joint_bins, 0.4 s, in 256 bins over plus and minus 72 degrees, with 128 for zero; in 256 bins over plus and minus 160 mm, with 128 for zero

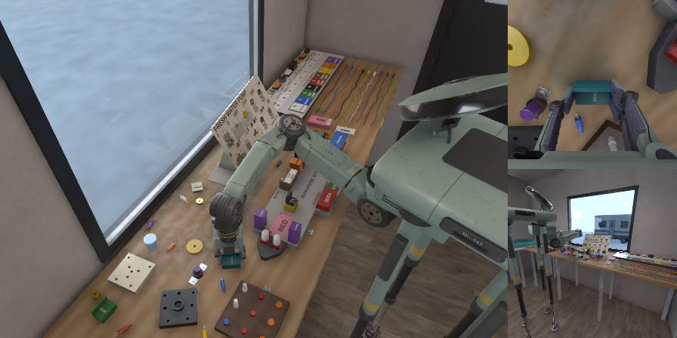R joints 0 105 -89 111 -76 86 150, 484 382 827, 0 0 -100, -64 -77 0, 55. Torso joints 581. Base. Camera -27 766 1814, 53 -50 -69, -69 -72 0

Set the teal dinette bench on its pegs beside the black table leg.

128 130 130 127 131 130 127 96 128 128 128 128
